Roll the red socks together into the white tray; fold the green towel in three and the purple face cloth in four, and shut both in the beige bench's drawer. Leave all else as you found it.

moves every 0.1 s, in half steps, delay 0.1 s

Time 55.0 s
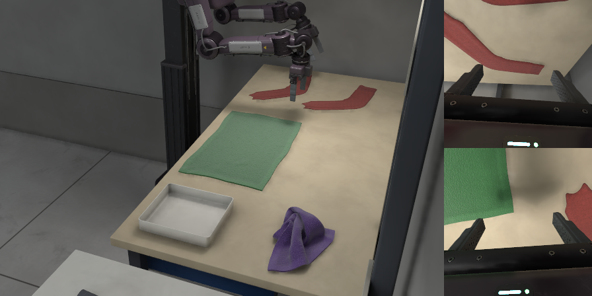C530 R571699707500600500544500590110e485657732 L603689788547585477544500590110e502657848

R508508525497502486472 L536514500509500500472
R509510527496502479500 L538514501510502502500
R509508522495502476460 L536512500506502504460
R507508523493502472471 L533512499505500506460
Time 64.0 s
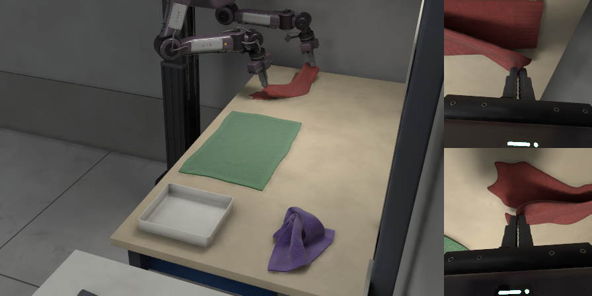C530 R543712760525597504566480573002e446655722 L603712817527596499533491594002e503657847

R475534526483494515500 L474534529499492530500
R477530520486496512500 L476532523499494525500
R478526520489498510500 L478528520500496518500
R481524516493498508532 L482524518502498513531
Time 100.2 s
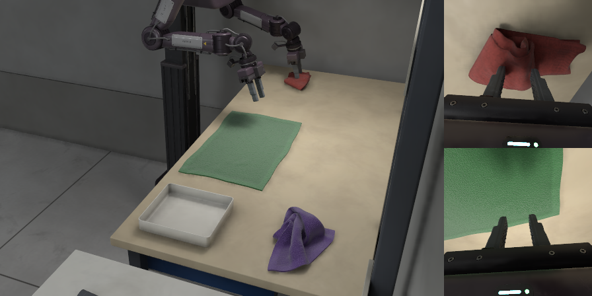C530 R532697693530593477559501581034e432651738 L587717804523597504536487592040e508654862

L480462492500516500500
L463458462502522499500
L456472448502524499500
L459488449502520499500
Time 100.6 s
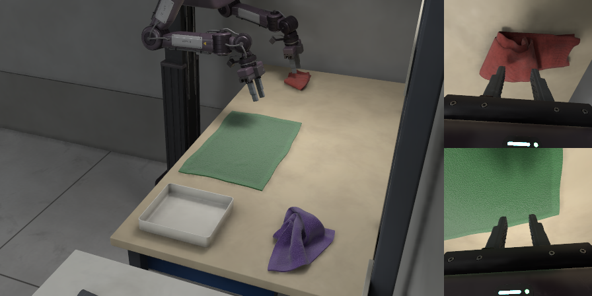C530 R532697693530593477559501581034e432651738 L582711800524597502547487587040e505653864

L465496457502512499500
L477498471500506500500
hold
hold
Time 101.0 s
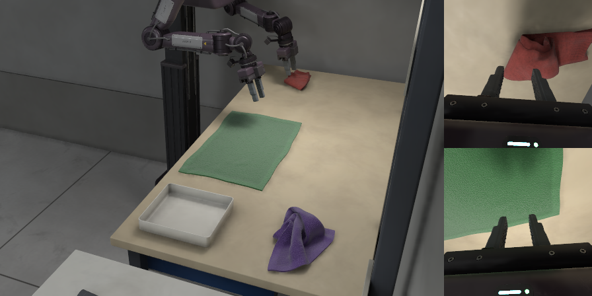C530 R533697693530593477559501581034e432651738 L576710792524597501555486583044e512652867

hold
hold
hold
L504516496501514502500
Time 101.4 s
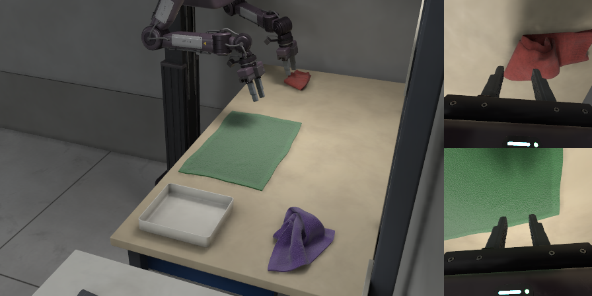C530 R532697693530593477559501581034e432651738 L576710792524597500555486583044e512652867

L509534491504528503500
L512542488504534503500
L511542490502534504500
L506542495502530504500
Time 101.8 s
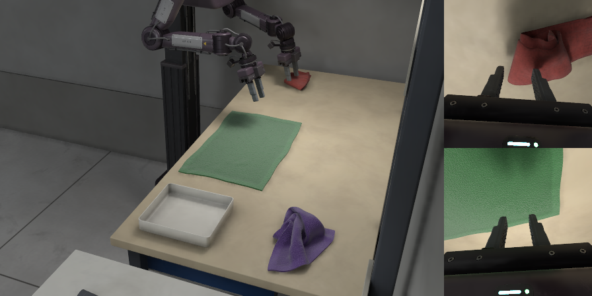C530 R532697693530593477559501581034e432651738 L578717790522598498570486570044e511654863

L504540498501522502500
L502530499500512500500
L501520502500504500485
L504512504
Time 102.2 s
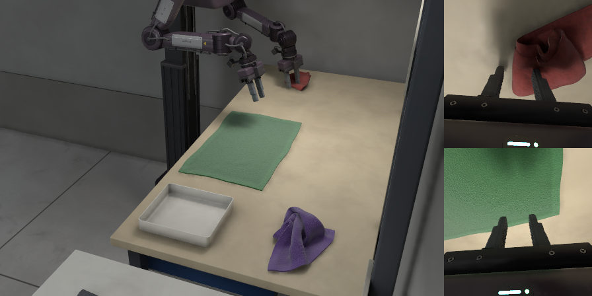C530 R532697693530593477559501581034e432651738 L579725790520598496580486559044e512655861

L509508509500500500470
L512508512
L512508512500500500464
L504510507
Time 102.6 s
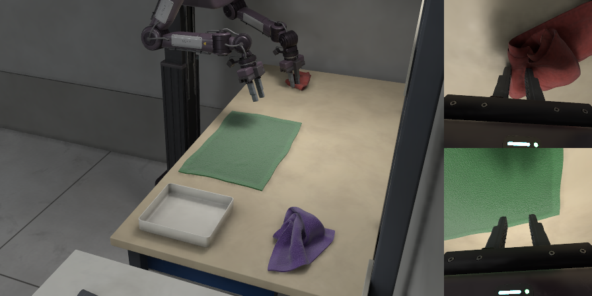C530 R532697693530593477559501581034e432651738 L582725791521598496580485559014e513655860

hold
hold
L496506504499498503500
L497494508499490503500
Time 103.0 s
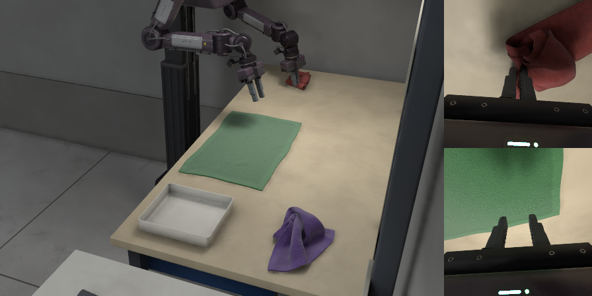C530 R532697693530593478559501581034e433651738 L583725791521598496579485559005e513655860

L499478512498482501500
L503464519499476498500
L503456525499472498500
L509454531499468498500
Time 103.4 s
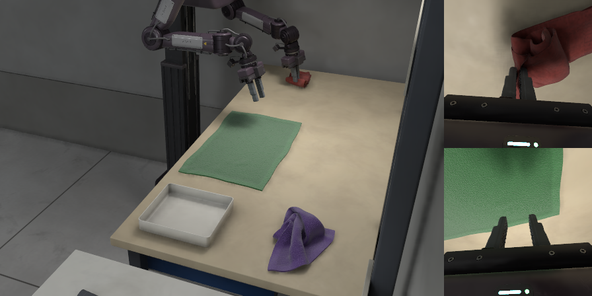C530 R533697693530593478559501581034e432651738 L583720794521598498571486569005e510655860

L512456539499466498500
L514460547499464498500
L515466553499464498500
L517474556499464498500
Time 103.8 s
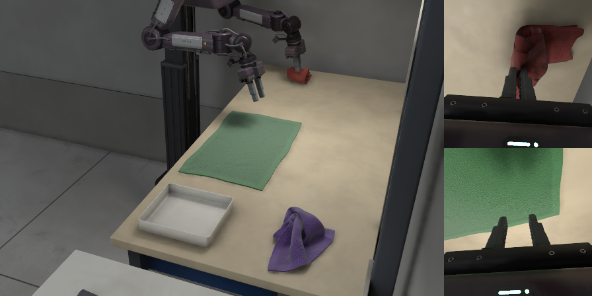C530 R532697693530593478559501581034e432651738 L586711803522597503550486585004e506654861

L518482558499464498500
L519494560501464497500
L518506558501466497500
L516518550499470498500
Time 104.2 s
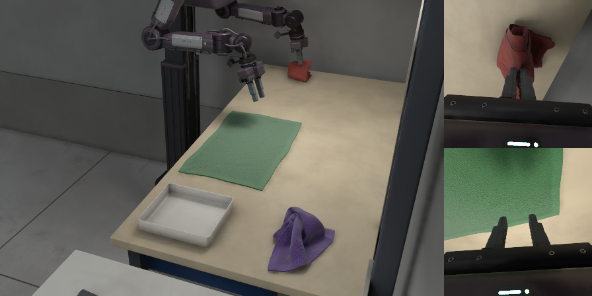C530 R532697693530593477559501581034e432651738 L590708816522597509525486596004e502654861

L512526539499474498500
L506532526500484500500
L504532516500496500536
L499520507
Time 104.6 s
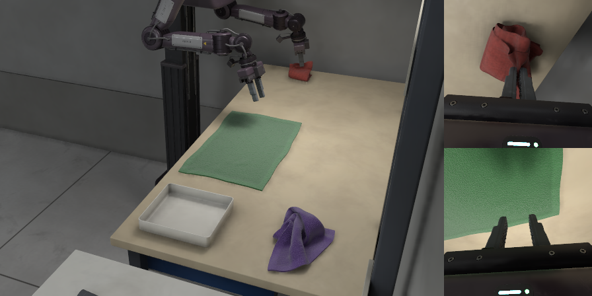C530 R532697693530593477559501581034e432651738 L593714824521597511510486599004e501654860

L498506501
hold
hold
hold
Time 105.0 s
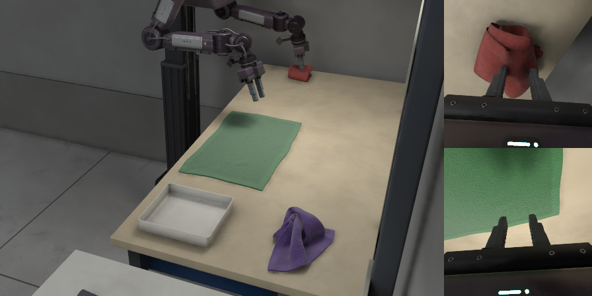C530 R532697693530593477559501581034e432651738 L593716824521597511511486598040e501654859

L499498503
L500496513
L500490522499500498506
L495470513496508493500
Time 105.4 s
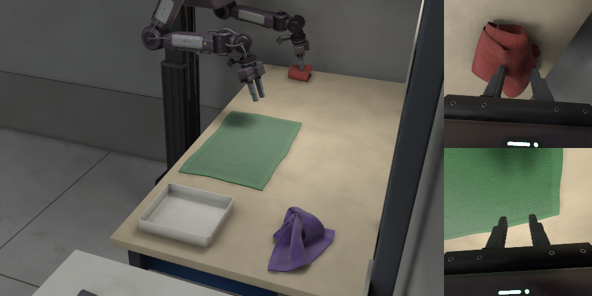C530 R533697693530593477559501581034e432651738 L593715826521597511511486598040e501654859

L489454496495518489540
L480456478494522487540
L477464467494520487540
L479476466495516489540
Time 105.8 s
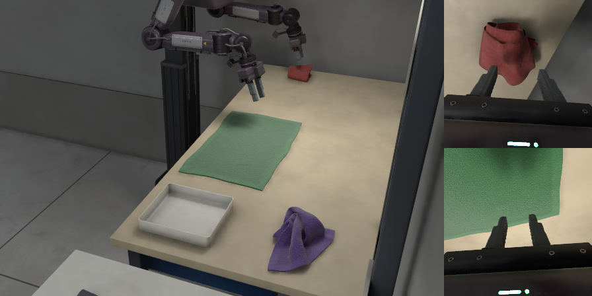C530 R532697693530593477559501581034e432651738 L590707824530595504522489597072e493652859

L482486473496510493531
L490494485
hold
hold
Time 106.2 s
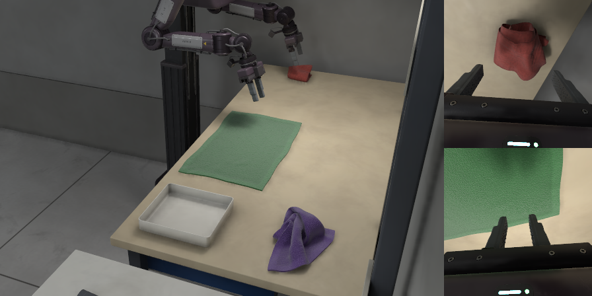C530 R532697693530593477559501581034e433651738 L587704819534594500528490596110e491649864

hold
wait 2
L498498501
hold
L501502502501500502500
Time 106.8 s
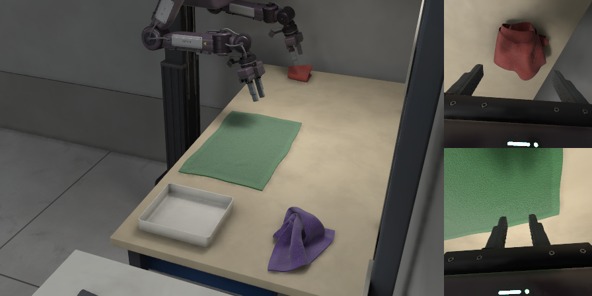C530 R532697693530593477559501581034e432651738 L587704819534594500528490596110e491649864

L506518504500500509500
L512538505499500516500
L513552505499502521500
L513560505499502525500
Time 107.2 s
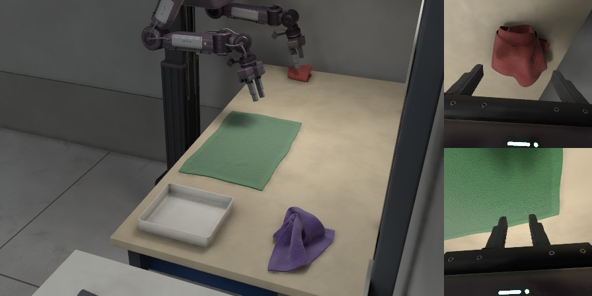C530 R532697693530593477559501581034e433651738 L590710820526597500529493596110e491652856

L509560505499502525500
L504556504498500523500
L500544504498500514500
L498532501499500507500
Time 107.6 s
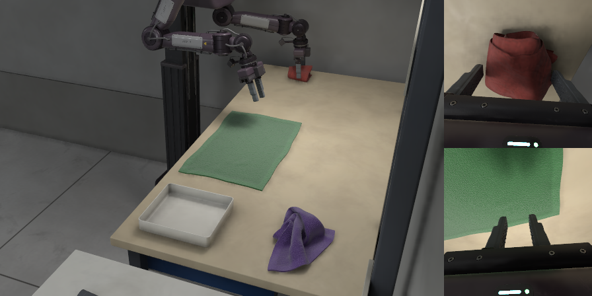C530 R533697693530593478559501581034e432651738 L592723820508600498530499595110e499657841

L498518501
hold
hold
L498498501500500500497
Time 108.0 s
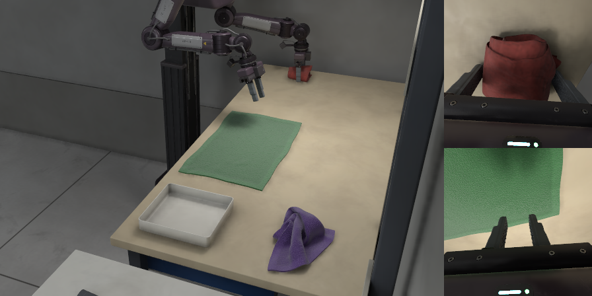C530 R532697693530593477559501581034e432651738 L592727820506600498530500595110e501658840

L498498501
hold
hold
L498498501500500500497
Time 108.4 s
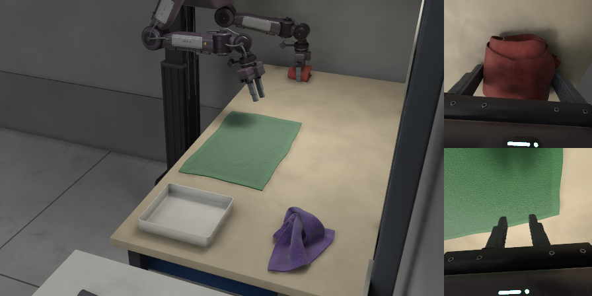C530 R532697693530593477559501581034e432651738 L591727820506600498530500595107e501658840

hold
L500500500500500500497
hold
L498498501500500500497
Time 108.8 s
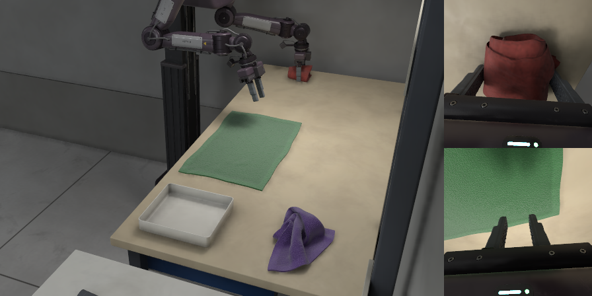C530 R532697693530593477559501581034e432651738 L592727820505600498530500595101e501658840

hold
L498498501499500498497
hold
L498500501500500500497
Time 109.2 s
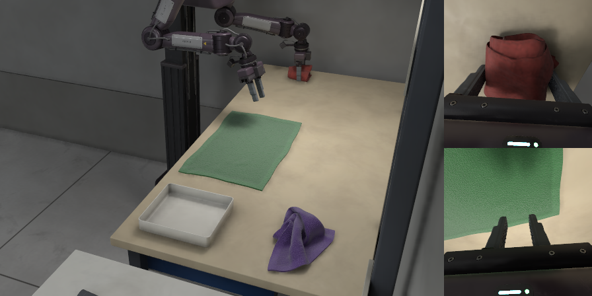C530 R532697693530593477559501581034e432651738 L592726820506600498530500595095e501658840

hold
L498500501500500500497
hold
L498498501500500500497
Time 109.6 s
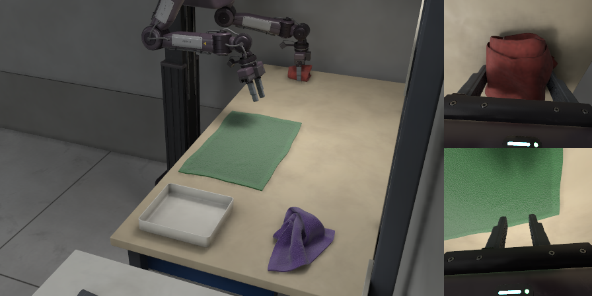C530 R532697693530593477559501581034e432651738 L592727820506600498530500595089e501658840

hold
L498498501500500500497
hold
L498500501500500500497
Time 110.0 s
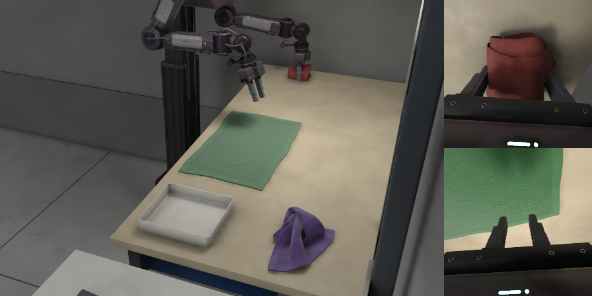C530 R532697693530593477559501581034e432651738 L591726820506600498530500595083e501658840

hold
L500500500500500500497
hold
L498498501500500500497
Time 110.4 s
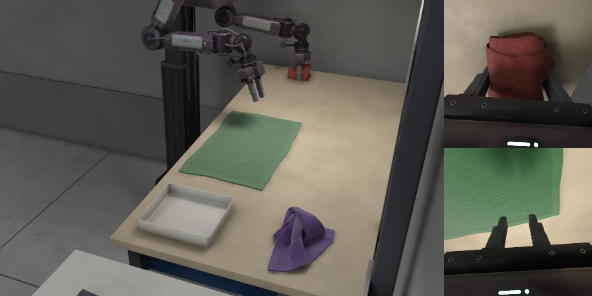C530 R532697693530593477559501581034e432651738 L592727820506600498530500595077e501658840

hold
L498498501500500500497
hold
L500500500500500500497
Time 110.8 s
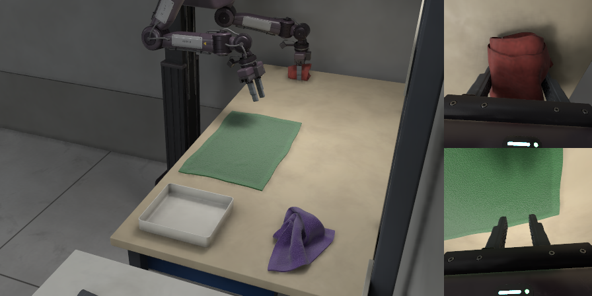C530 R532697693530593477559501581034e432651738 L591726820505600498530500595071e501658840

hold
L498500501499500498497
L498498501
L498498501500500500497
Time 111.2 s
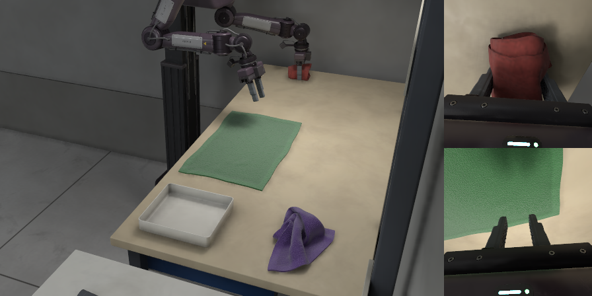C530 R532697693530593477559501581034e432651738 L592727820506600498530500595065e501658840

hold
L498500501500500500497
hold
L498500501500500500497
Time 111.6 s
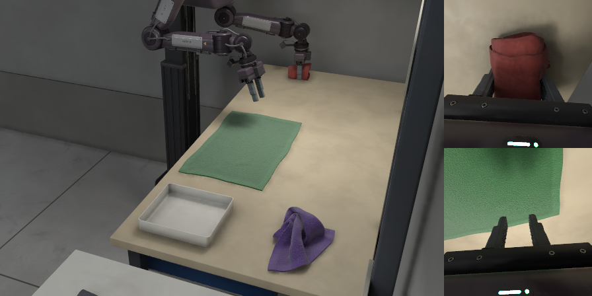C530 R532697693530593477559501581034e432651738 L592727820506600498530500595060e501658840

hold
L498500501500500500497
hold
L498498501500500500497
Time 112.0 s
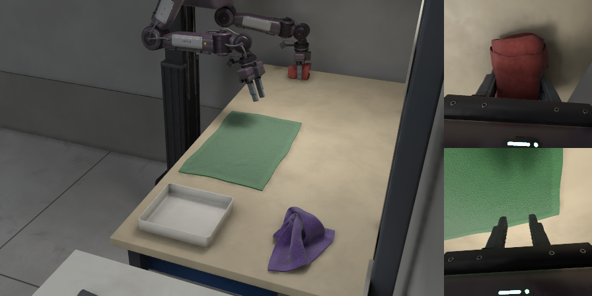C530 R532697693530593477559501581034e432651738 L592727820506600498530500595054e501658840

hold
L498500501500500500497
hold
L500500500500500500497
